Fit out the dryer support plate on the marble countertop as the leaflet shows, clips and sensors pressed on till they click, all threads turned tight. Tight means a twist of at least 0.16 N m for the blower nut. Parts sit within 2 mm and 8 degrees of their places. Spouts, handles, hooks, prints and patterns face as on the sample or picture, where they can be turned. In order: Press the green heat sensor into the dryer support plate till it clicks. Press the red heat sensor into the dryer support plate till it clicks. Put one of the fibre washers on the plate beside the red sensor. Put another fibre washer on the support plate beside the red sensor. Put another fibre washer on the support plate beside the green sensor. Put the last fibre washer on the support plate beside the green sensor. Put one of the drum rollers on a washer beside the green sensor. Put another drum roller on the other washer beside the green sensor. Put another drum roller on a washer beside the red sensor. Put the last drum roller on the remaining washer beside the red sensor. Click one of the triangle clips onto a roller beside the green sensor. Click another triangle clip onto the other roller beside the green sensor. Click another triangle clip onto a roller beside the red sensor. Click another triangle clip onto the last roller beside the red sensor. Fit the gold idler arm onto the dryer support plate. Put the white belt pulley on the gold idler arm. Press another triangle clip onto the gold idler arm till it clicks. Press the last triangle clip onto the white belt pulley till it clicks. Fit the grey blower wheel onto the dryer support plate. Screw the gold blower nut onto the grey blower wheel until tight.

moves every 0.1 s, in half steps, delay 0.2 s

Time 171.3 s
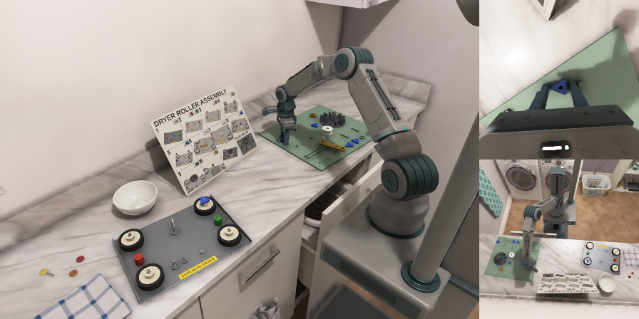C537 R543705557500600499483501599043e586596498

R500500500500500500460
R500500500500500500460
R500500500500500500470
hold
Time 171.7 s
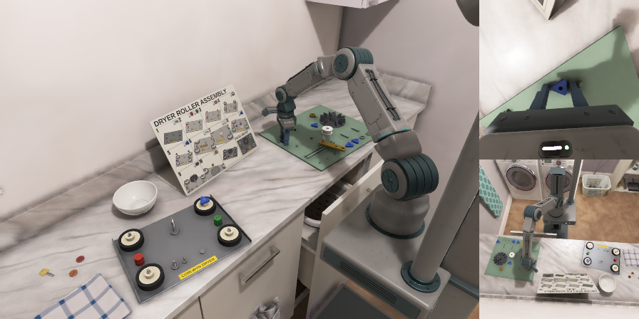C537 R543705557500600499483501599030e586596498

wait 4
R501478498
R499454497
R495426487502502501500
R487416470500504500500e512448464
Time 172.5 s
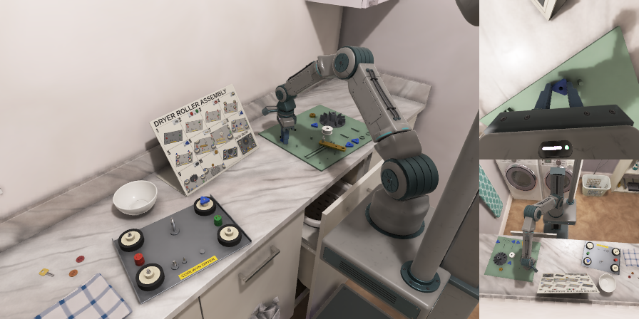C537 R543703557500600499483501599029e586596498

R476436438500508500500e503446455
R466470412500512500500
R456494394500514500500
R454498393500514500500
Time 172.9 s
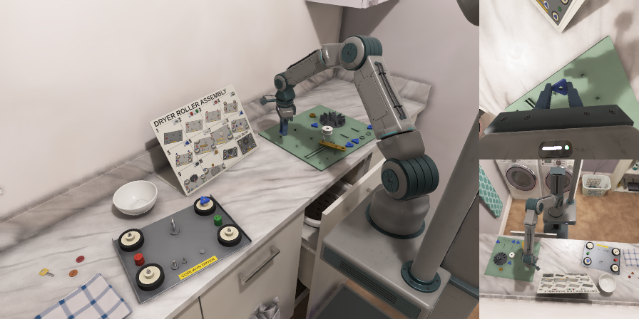C537 R540689548500600500487500599029e588586491

R456500394500514500500
R458500395498514499500
R457500392498514499500
R457500392500512500500
